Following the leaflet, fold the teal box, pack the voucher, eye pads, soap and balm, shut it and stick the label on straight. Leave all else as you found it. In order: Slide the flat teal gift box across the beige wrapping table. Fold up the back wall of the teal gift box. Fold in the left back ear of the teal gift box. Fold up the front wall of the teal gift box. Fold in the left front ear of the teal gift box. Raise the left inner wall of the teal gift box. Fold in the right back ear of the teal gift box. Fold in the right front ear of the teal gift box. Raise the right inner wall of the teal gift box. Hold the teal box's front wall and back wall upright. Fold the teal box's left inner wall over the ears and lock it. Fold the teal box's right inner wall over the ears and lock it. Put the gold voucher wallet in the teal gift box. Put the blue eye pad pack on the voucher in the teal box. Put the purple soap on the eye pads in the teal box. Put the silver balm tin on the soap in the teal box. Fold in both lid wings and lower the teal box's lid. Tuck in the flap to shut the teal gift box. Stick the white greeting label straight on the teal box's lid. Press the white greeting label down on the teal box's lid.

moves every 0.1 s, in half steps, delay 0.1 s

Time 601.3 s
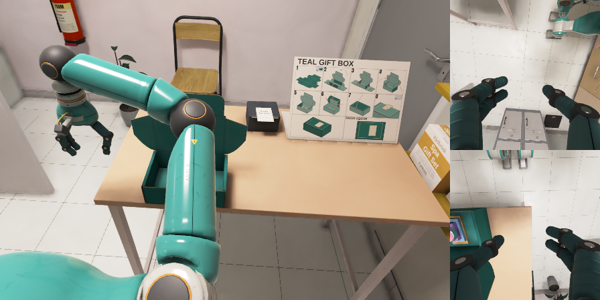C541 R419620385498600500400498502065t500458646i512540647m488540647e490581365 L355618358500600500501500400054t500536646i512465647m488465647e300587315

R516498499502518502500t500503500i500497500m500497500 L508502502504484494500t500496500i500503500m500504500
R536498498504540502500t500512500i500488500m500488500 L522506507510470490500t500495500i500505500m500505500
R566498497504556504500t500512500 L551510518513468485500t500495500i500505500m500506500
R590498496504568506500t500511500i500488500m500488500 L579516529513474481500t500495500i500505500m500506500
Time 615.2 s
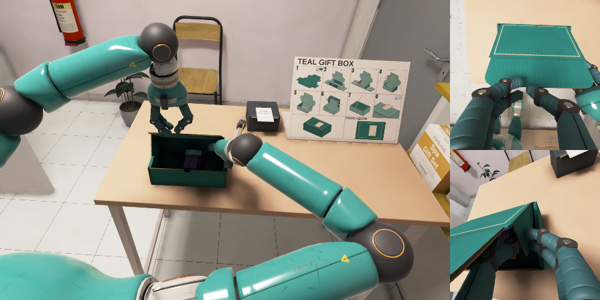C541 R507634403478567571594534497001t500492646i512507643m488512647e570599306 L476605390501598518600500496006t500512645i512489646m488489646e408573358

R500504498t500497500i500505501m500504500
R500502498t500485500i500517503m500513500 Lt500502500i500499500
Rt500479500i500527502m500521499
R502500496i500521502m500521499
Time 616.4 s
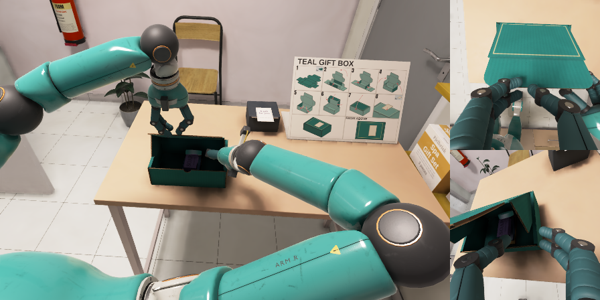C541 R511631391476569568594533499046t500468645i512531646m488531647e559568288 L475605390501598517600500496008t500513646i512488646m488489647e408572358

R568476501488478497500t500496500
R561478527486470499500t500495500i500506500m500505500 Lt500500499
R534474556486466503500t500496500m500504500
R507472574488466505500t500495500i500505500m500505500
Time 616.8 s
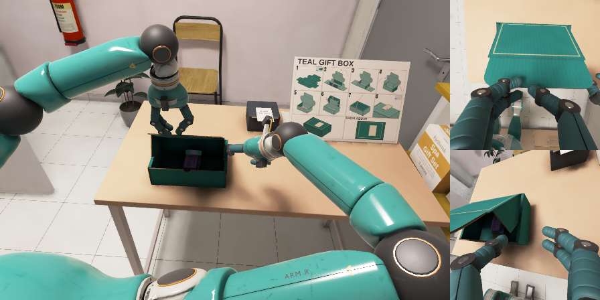C541 R522626396463575555593534515057t500463645i512536646m488536647e566580291 L476605390501598518600500496007t500513645i512488646m488489647e408573358

R492472584492466508500t500495500i500505500m500505500
R482476581492466510500t500495500i500505500m500505500
R469484571494466510500t500494500i500507500m500507500e474582629 Lt500500501
R453496558496468510500t500495500i500505500m500505500e459550608
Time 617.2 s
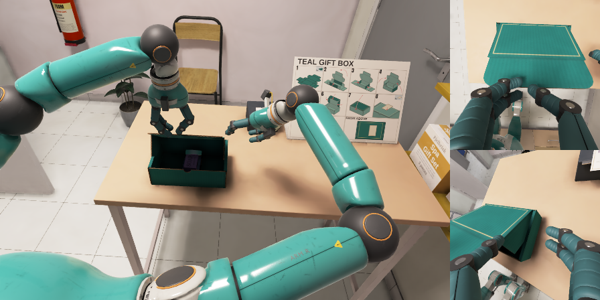C541 R518621412445574538583542537068t500457645i512542646m488542647e566602320 L476605390501598517600500496007t500513645i512488646m488489647e408572358

R442508546496468510500t500491500i500509500m500509500e456536594
R432516539498468510500t500495500i500505500m500505500e452536584
R428520541498468510500t500490500i500510500m500510500e447528576 Lt500501500
R426524543498468510500t500496500i500504500m500504500
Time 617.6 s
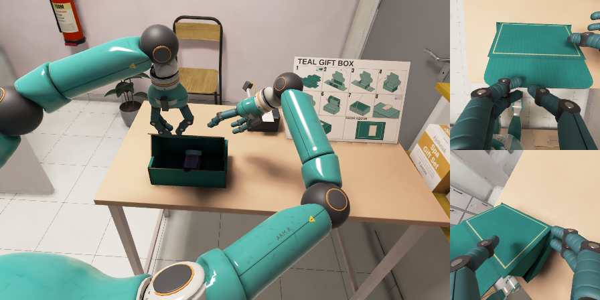C541 R503623421432570521568550554084t500449646i512550647m488550647e555610339 L476605390501598517600500496007t500513646i512488646m488489647e408573358

R424526545498470510500t500490500i500510500m500510500
R426530543496474508500t500497500i500503500m500503500
R430532533496482506500t500492500i500508500m500508500
R437532521498490504500t500497500i500503500m500503500
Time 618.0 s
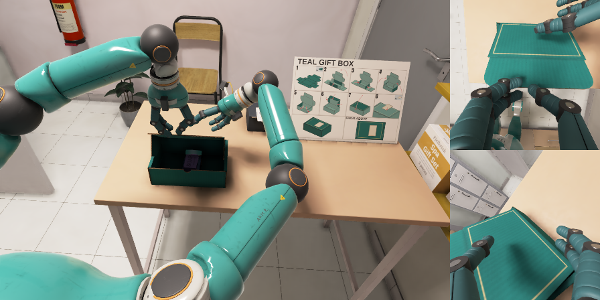C541 R487630429425566505553555564099t500441646i512557647m488557647e539613355 L475605390501598517600500496008t500513645i512488646m488489647e408573358

R444532510498496502500t500496500i500504500m500504500
R450532500494504502500t500504500i500501500m500501500
R462530490486514501500t500509500i500497500m500497500
R477524485482518501500t500503500
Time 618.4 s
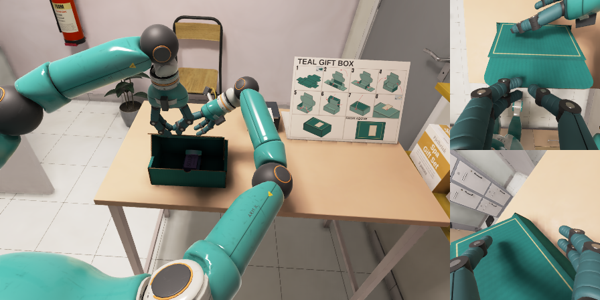C541 R476636429424565503554560560101t500443646i512560647m488560647e536618357 L475605390501598517600500496008t500513645i512488646m488489647e408573358

R490512490488512501500
Rt500504501i500496501m500496501
Rt500497500i500500499m500501500
Rt500501500i500497500m500498500
Rt500497499i500501499m500502499
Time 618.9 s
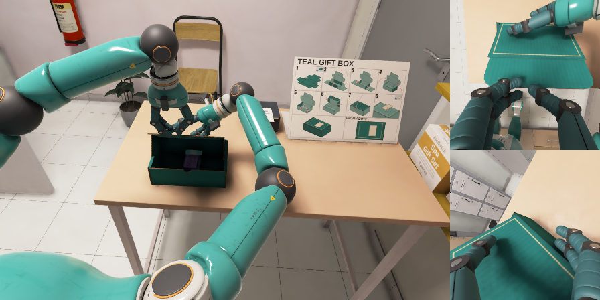C541 R475638428424565503556563554096t500443646i512556647m488557647e538619355 L476605390501598517600500496008t500513645i512488646m488489647e408573358

Rm500500499
R500500502i500501500 Lt500500501
R502500502 L502502502
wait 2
L500514492504498500500t500501500
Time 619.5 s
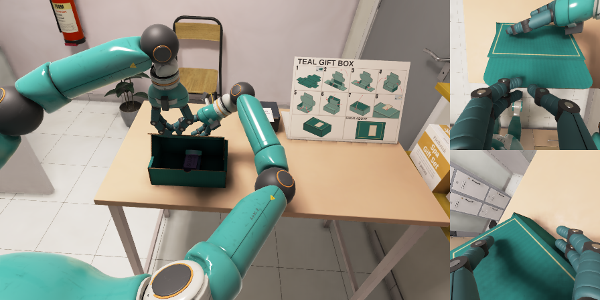C541 R475638428424565503556563554098t500442645i512557647m488556646e537619356 L476605390501598517600500496007t500512646i512488646m488489647e408573357

L501526482510498500500
L499532478512498501500t500502500
L499534480514496501500
L501536482522496501500
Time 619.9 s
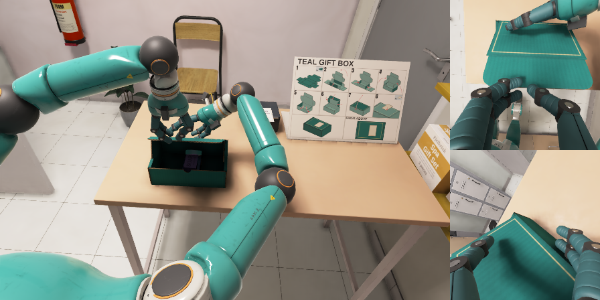C541 R475638428424565503556563554098t500442645i512557647m488556646e537619356 L476610387501597524600500497007t500512645i512488646m488489647e403573360

L501538484530498499500t500502501
R498502500500498498500 L499540488534500499500t500503501
L498540492536500500500
R498502500502496498500 L500536494536500500500
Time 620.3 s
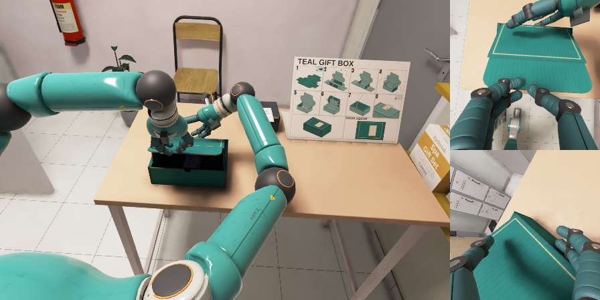C541 R475638428425566503556562554098t500442645i512557647m488558646e537619356 L476618384501589545600500498007t500513645i512488646m488489646e400573361

R498502498502496498500 L500536500536500500500t500502501
R498504496500498498500m500496501 L502538506538500500500m500499501
R498504496500498498500m500493502 L501540512536500500500
R498506494498498498500m500489502 L501542518526500499500m500499501
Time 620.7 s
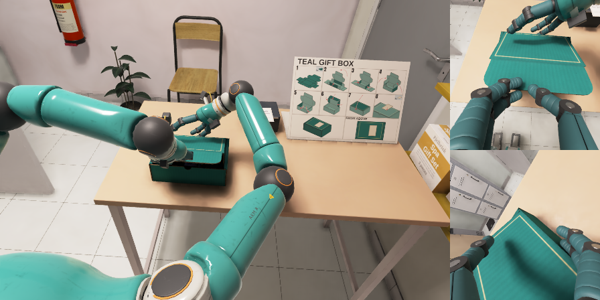C541 R475638428425567503556560558102t500442645i512557647m488565645e537618356 L476624382502574567600500498008t500513645i512488646m488488646e402572360

R498508494496498498500t500501500i500499500m500491503 L501542522514500501500
R498508492496498498500t500505501i500496501m500488504 L501538530502500500500
R498508492496498498500t500512501i500491501m500483504 L500532536490500500500t500504502m500500501
R496508494496500498500t500518501i500486501m500478504 L500524538482500501500
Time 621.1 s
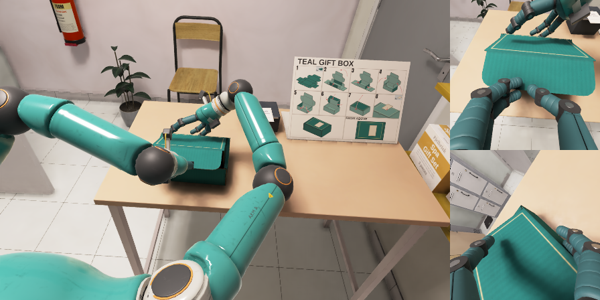C541 R475638428427568503555557561099t500445646i512555647m488567645e536618357 L476632386502570572600499498007t500511645i512488646m488487647e403577362

R494506494496500500500t500518499i500486500m500476503 L500518538478500501500
R496504494498500500500t500511499i500491500m500481502 L500512540472500501500t500505502
R496504494498498500500t500484499i500512499m500495500 L500506540470500501500t500501501m500501500
R498502496498500500500 L501502528480500499500t500498499i500500501m500501499
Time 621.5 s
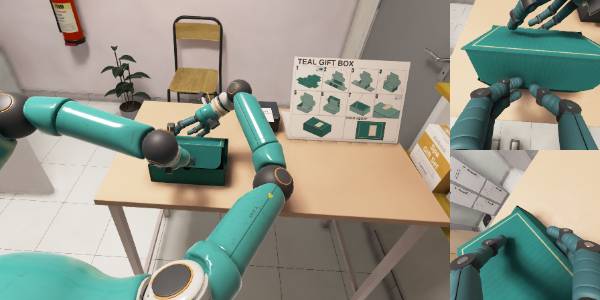C541 R474639427428569502555556562069t500463646i512541647m488556647e536618356 L476636393501582558600500498011t500516647i512488646m488487647e400581365

R498500496
hold
Rm500495501 Li500499501
Rm500494501
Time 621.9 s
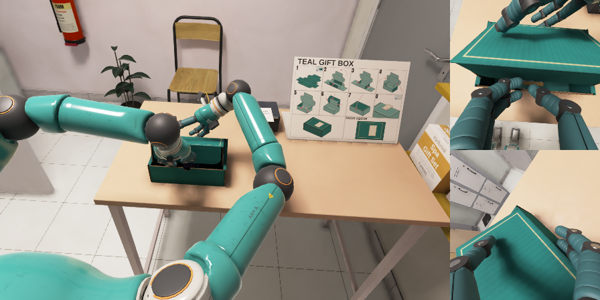C541 R474639427428569502555556562097t500444645i512555647m488559646e536618356 L476636395502585553600499498008t500514646i512489646m488488646e400582365

R500502498500500498500
R500504496502496494500m500493501 L500506502496500502500
R500506494507492488500t500501500i500499500m500495501 L500510500492500502500
R498508494509488484500t500500501i500499500m500494501 L500510498492500500500i500498501
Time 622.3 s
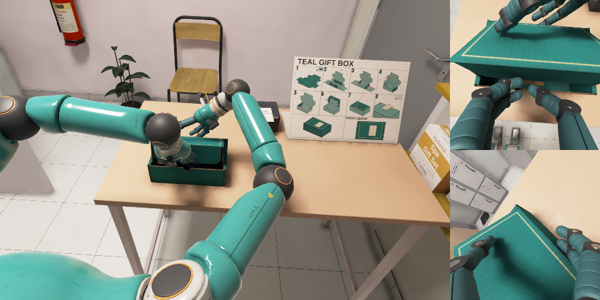C541 R474639427431572502555552566096t500444645i512555647m488558646e536618357 L476637394501586551600500498008t500513646i512489646m488488646e400583365

R498506492509488484500t500500501i500499500 L500508496492500500500
R498510492507488482500t500501500i500501500 L500506494492500500500
R498510492509488480500t500500499i500499500m500498500 L500504494494500502500
R498512492509488480500t500504500i500496500m500497500e498484502 L498500492496502502500
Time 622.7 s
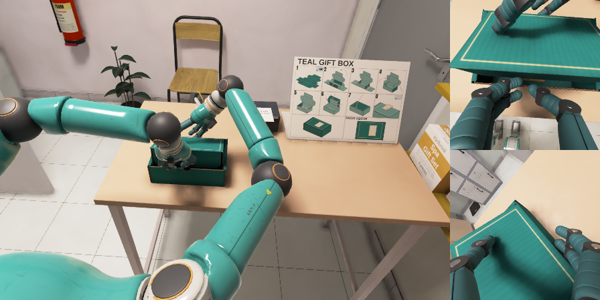C541 R474640426439579501555541573095t500443645i512555647m488555647e535615358 L476639393501589546600500498008t500513646i512488647m488488646e400584366

R498514492509488478500t500508501i500493501m500495501 L500498490496500500500
R498512494507488476500t500509501m500494501 L501492488496500500500
R498514496505488474500t500507500i500496500m500495500 L499486484
R500514500503490474500t500504500i500499500m500496500 L499482480498500500500
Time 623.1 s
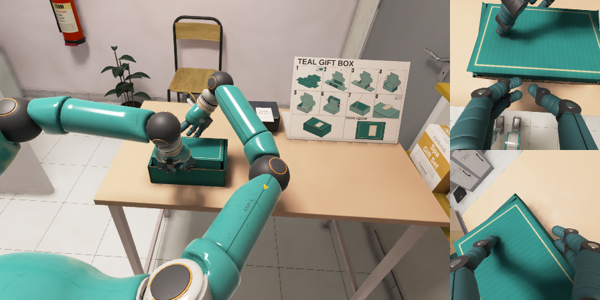C541 R473642425452588500554529579087t500447646i512549647m488554647e532612359 L476638389501590544600500498009t500513646i512487647m488488646e400583366

R498514498503492474500t500502500 L501484476i500501500
R498512498505492474500t500501500i500502500m500499500 L501486478498500500500
R498510498505492478500t500498500i500505500m500501500 L497486480498502500500i500501499
R500502500t500496500i500507499m500503500 L477482485494510500500
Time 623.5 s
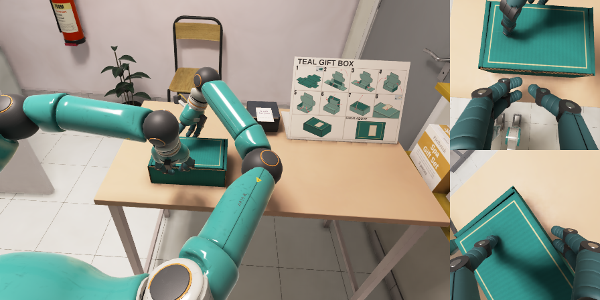C541 R473643424467594500553518583087t500447645i512550647m488553647e528609361 L475635385501591542600500497008t500513646i512488647m488488646e400581365

R504494502502498502500t500495500 L454478488490518502500
R504486504502498508500t500495500i500504500m500503500 L444476492488522501500
R508476502502498508500t500498500i500502500 L444476492488524501500
R512466501502500506500 L444478492488524501500
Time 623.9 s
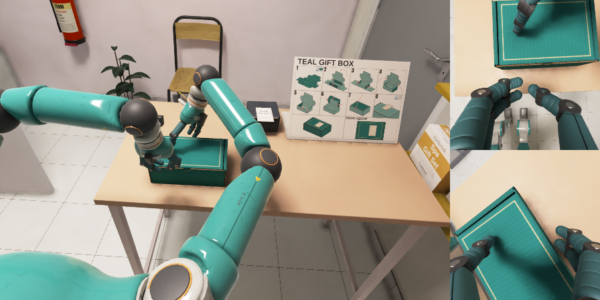C541 R474641425464593501551519584097t500442645i512556647m488556647e529608361 L465630382507594535598500482008t500513646i512489646m488488646e386579368

R516458501 L444478492488522503500
R518454499 L444476494488522503500e442492499
R520456499 L448478494488522503500
R514472501 L468486495494514504500
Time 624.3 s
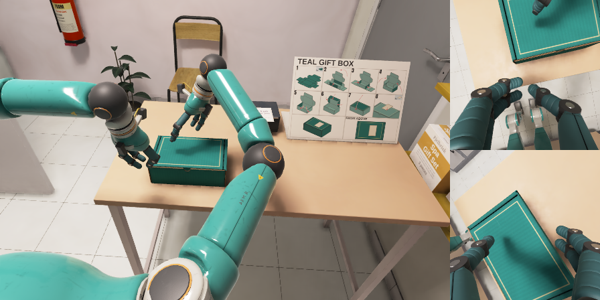C541 R477631425463593501551519584097t500442645i512556647m488556647e529604361 L453625380510596525594500465008t500513646i512488646m488488646e373579368

L490496498498504502500
hold
hold
B500499499
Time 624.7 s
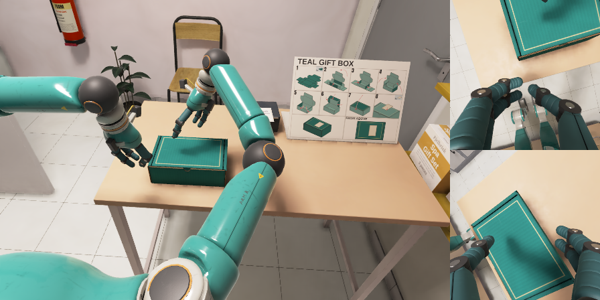C541 R478630425463593501551520584097t500442645i512556647m488556647e529603361 L452624380509597524593500464008t500513646i512488646m488488646e372579368

B500496495
B501490488
B501483479
B501476471
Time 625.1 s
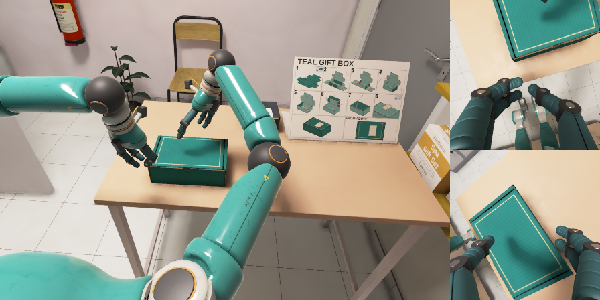C541 R487630423463593502554519582097t500442645i512556647m488556647e536603357 L459624379510597524592500461008t500513646i512488646m488488646e379579370

B501471465
L502500500 B501468461
B501467459
B501467459
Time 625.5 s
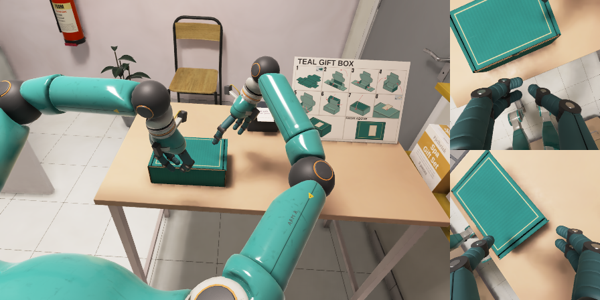C541 R519630416463593507563519575097t500442645i512556647m488556647e559603344 L486624375513597522587500450008t500513646i512488646m488488646e405579375

B501469461
B501473466
B501478472
B501485480
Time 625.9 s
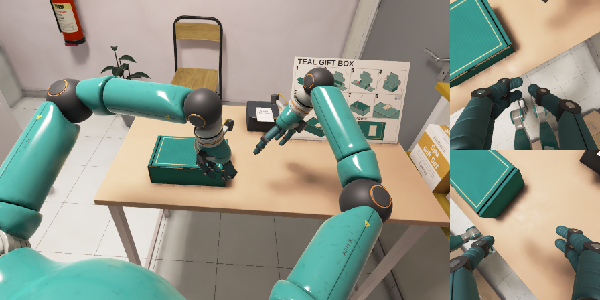C541 R546630405464593511571520568097t500442645i512556647m488556647e579603330 L509624369515597521581500442008t500513646i512488646m488488646e429579377

B501492489
hold
hold
hold
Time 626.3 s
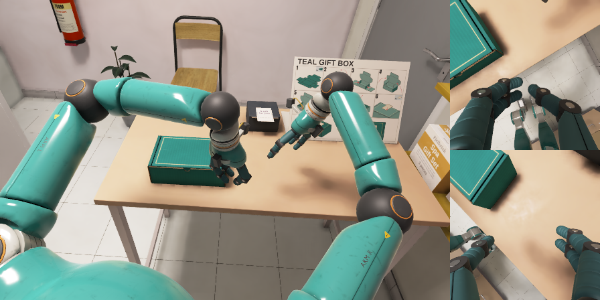C541 R550630404464593511572520567097t500442645i512556647m488556647e582603328 L513624368515597521580500440008t500513646i512488646m488488646e433579377

hold
hold
R499500504509494496500t500509500i500493500m500493500
R496502511521488491500t500514500i500488500m500489500
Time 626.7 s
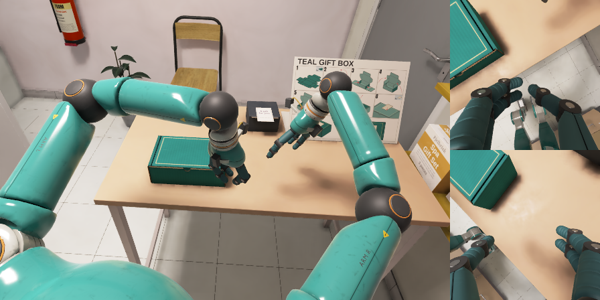C541 R550630404465593513571517568094t500444646i512555647m488555647e583603327 L513624368516597521580500440008t500513646i512488646m488488646e433579377

R496506526527484485500t500512500i500488500m500489500
R495510540533480482500i500488500m500489500
R492514555536476479500t500503500i500488500m500489500
R491516566539476474500t500503500i500488500m500488500
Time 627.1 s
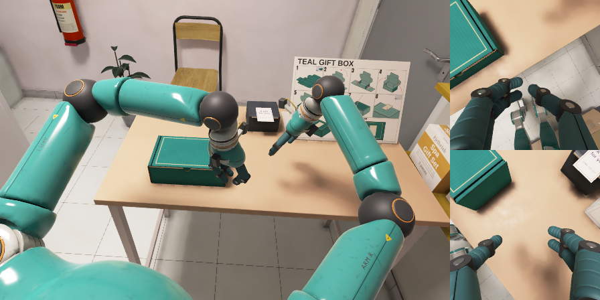C541 R550632412474592530561491579068t500456646i512540647m488541647e583605327 L513624368516597521580500440008t500513646i512488646m488488646e433579377

R489516568539476472500t500505500i500488500m500488500
R491516568536476471500t500510500i500488500m500488500
R493516565536476469500t500512500i500488500m500487500
R493516565538478469500t500512500i500495500m500489500
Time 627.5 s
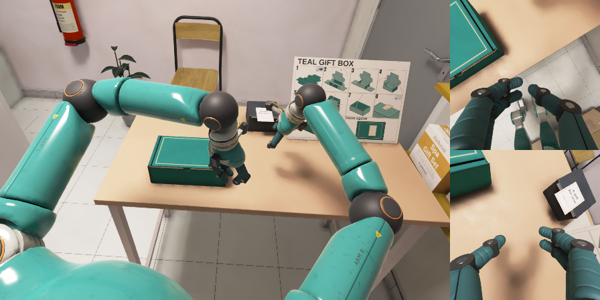C541 R548635428486585551540457581045t500465646i512526647m488527647e580609330 L513624368516597521580500440008t500513646i512488646m488488646e433579377

R493516567535480467500t500512500i500495500m500494500e488514509
R493516567535480467500t500503499i500497499m500497499e485512514
R494516563532482468500t500512496i500487496m500489496
R496518552528484471500t500505500i500498500m500499500
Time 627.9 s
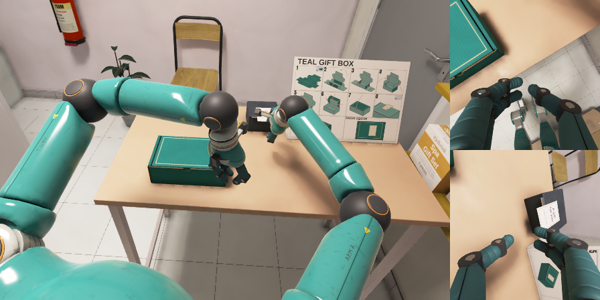C541 R547639443495571570514431571027t500475645i512519646m488519646e577612333 L513624368516597521580500440008t500513646i512488646m488488646e433579377

R498516537523488476500t500510498i500495499m500493498
R499514521516492482500t500499502i500504502m500504502
R498506509510496489500t500499501m500503501
hold
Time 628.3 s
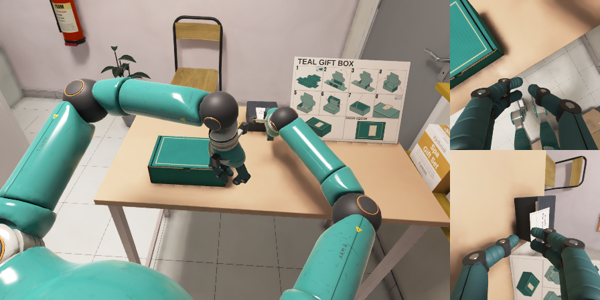C541 R546641448500562579499421562021t500480645i512518646m488518646e576615334 L513624368516597521580500440008t500513646i512488646m488488646e433579377

hold
hold
R500508516
R499516531
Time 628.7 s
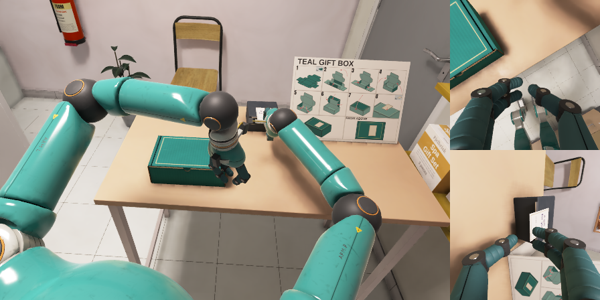C541 R546642450500562579500421562023t500480645i512519647m488519646e575615334 L513624367516597521580500440008t500513646i512488646m488488646e433579377

R496516536
R498508533
R499502531
R500500527t500503500i500496500m500496500
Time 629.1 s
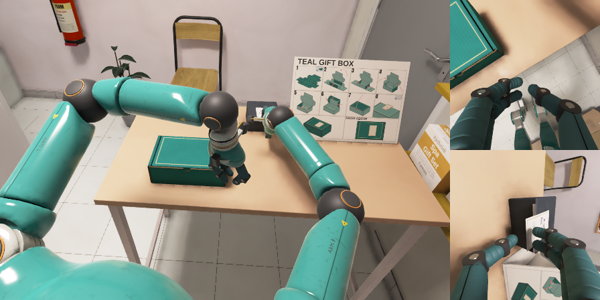C541 R546644457500562579500421562023t500480645i512519647m488519646e567616339 L513624368515597521580500440008t500513646i512488646m488488646e433579377

R500502518t500504500i500495500m500495500
R499500513t500504500i500495500
Rt500504500i500495500m500495500
R500498502t500504500i500495500m500495500
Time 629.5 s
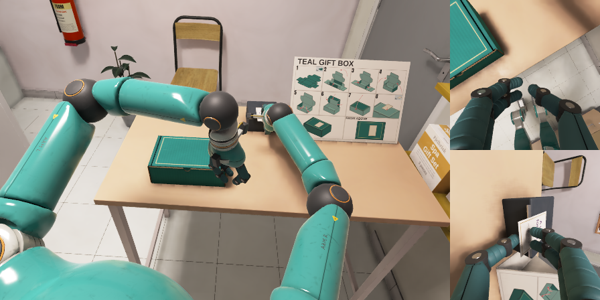C541 R546644460500562579500421562013t500484645i512514647m488514647e564616341 L513624368516597521580500440008t500513646i512488646m488488646e433579377

R500498500t500504500i500495500m500495500
R500498502t500504500i500495500m500495500
R500498502t500504500i500495500m500495500
R500498500t500504500i500495500m500495500
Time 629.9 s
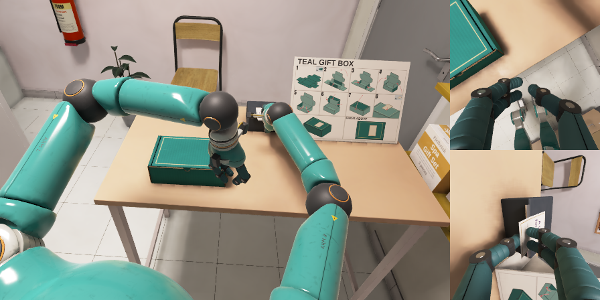C541 R546644460500562579499421562003t500489645i512509647m488509647e564615341 L513624368516597521580500440008t500513646i512488646m488488646e433579377

R500498500t500504501i500495500m500495500
R500498500t500505498i500495498m500495498
Rt500516491i500486493m500487493
R500498502t500526483i500478487m500479487
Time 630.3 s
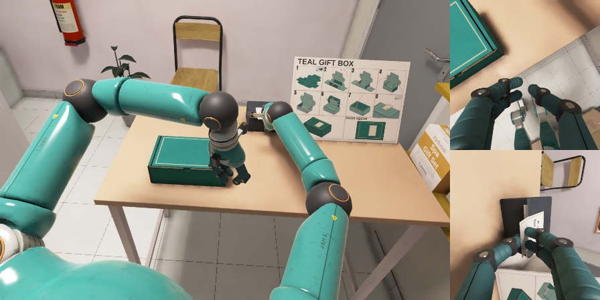C541 R546643460500561579499421561000t500492645i512507647m488506647e564615341 L513624368516597521580500440008t500513646i512488646m488488646e433579377

R499488504t500527482i500476486m500476486
R499478504t500526483i500475486
R500472502m500476487
R501468504m500476486
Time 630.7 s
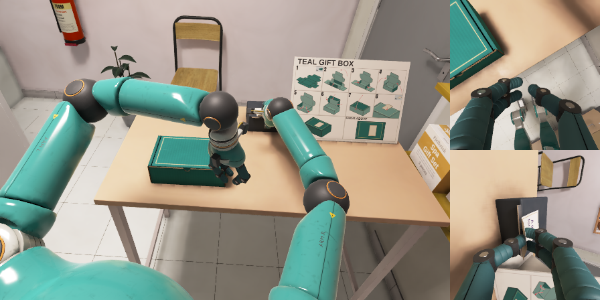C541 R546639461500562579499421562000t500495643i512504646m488505646e562613342 L513624368516597521580500440008t500513646i512488646m488488646e433579378

R501466506t500522486i500479488m500477487
R499462504t500517490i500484491m500481490
R499454502t500516491i500485492m500482491
R500450502500502500500
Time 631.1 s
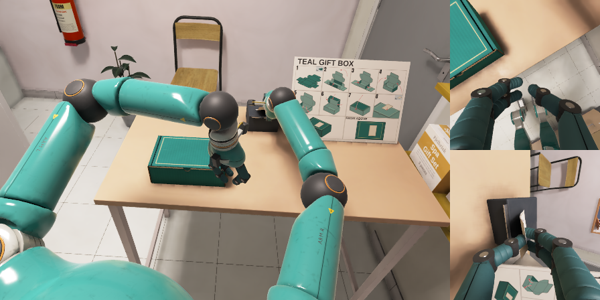C541 R546631462500562579499421562000t500494643i512504646m488505646e559608343 L513624368516597521580500440008t500513646i512488646m488488646e433579377

R500444502
R500446500
R500466500
hold
